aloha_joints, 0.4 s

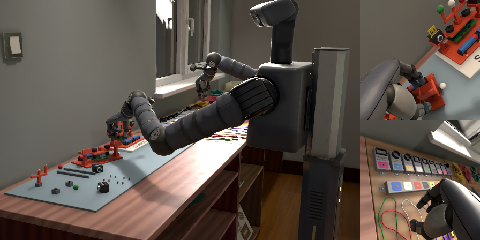R joints 64 66 -45 93 47 -92 49, 572 -499 210, -4 -8 -100, 81 -59 1, 13, tips 15 27 124, 15 66 126, 7 44 74, -10 40 66, -22 39 60. L joints 57 5 -44 69 20 -73 33, 707 12 94, 10 -4 -99, -98 15 -11, 35, tips 14 -22 125, 23 -73 126, 6 -72 125, -10 -40 60, -21 -40 55. Torso joints 609. Base. Camera -346 1424 551, 47 -86 -21, -88 -48 2
[1.003, 0.081, -0.774, 1.208, 0.342, -1.265, 0.575, 0.37, 0.014, -0.022, 0.125, 0.023, -0.073, 0.126, 0.006, -0.072, 0.125, -0.010, -0.040, 0.060, -0.021, -0.040, 0.055, 1.117, 1.151, -0.789, 1.624, 0.813, -1.598, 0.849, 0.13, 0.015, 0.027, 0.124, 0.015, 0.066, 0.126, 0.007, 0.044, 0.074, -0.010, 0.040, 0.066, -0.022, 0.039, 0.060, 0.609, 0.000, 0.000, 0.000]

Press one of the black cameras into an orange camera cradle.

[0.950, 0.304, -0.719, 1.501, 0.514, -1.389, 0.453, 0.45, 0.015, -0.018, 0.125, 0.023, -0.076, 0.126, 0.006, -0.076, 0.125, -0.010, -0.040, 0.065, -0.021, -0.040, 0.059, 1.119, 1.150, -0.789, 1.624, 0.813, -1.601, 0.848, 0.12, 0.015, 0.027, 0.124, 0.015, 0.066, 0.126, 0.006, 0.044, 0.074, -0.010, 0.040, 0.066, -0.021, 0.039, 0.060, 0.608, 0.000, 0.000, 0.000]
